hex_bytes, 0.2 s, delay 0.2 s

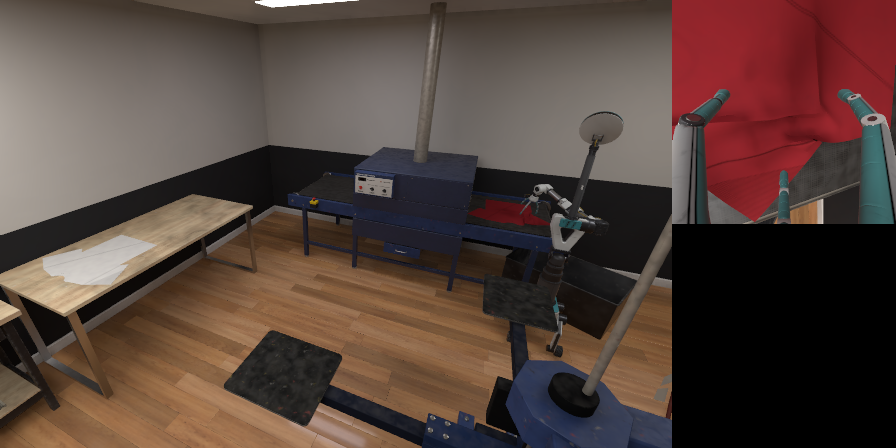R 1971 1316 3024, -3 94 35, 83 -18 53, 175, tips 0 -96 200, 84 48 200, -83 48 200. Base. Camera 2251, 0 44 90, 100 0 0

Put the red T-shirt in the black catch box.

7BD7DD8F281A7EE7E2000800800800800800800800800800800800800
